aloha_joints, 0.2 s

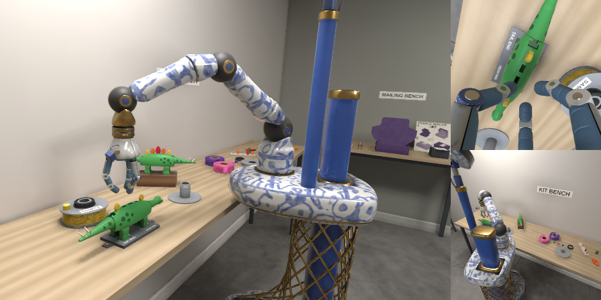R joints -45 47 -3 70 1 63 62, 478 394 146, 1 -1 -100, 95 -32 1, 26, tips 0 -21 147, 18 11 147, -18 10 147. Torso joints 589. Base. Camera 44 1105 434, 19 -96 -20, -98 -20 6
[-0.785, 0.817, -0.044, 1.229, 0.022, 1.097, 1.074, 0.18, 0.000, -0.021, 0.147, 0.018, 0.011, 0.147, -0.018, 0.010, 0.147, 0.589, 0.000, 0.000, 0.000]

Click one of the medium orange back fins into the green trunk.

[-0.719, 0.672, -0.063, 1.454, 0.040, 1.023, 1.056, 0.18, 0.000, -0.021, 0.147, 0.019, 0.011, 0.147, -0.018, 0.010, 0.147, 0.589, 0.000, 0.000, 0.000]
